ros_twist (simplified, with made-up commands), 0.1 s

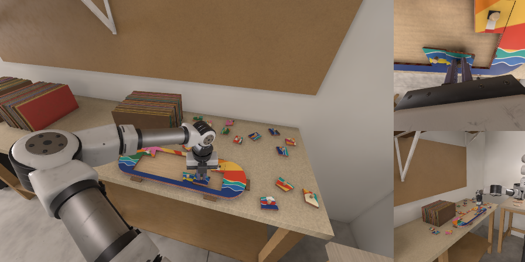R 652 74 49, 0 0 -100, 21 -98 0, 10. Base. Head 11 39. Camera 254 16 606, 76 15 -63, 19 -98 0

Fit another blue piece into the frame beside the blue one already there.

twist: {linear: {x: 0.003, y: -0.001, z: -0.020}, angular: {x: 0.00, y: 0.00, z: 0.00}}
gripper: {position: 0.000}
cmd_vel: {linear: {x: 0.000, y: 0.000}, angular: {z: 0.00}}
head: {pan: 0.00, tilt: 0.00}
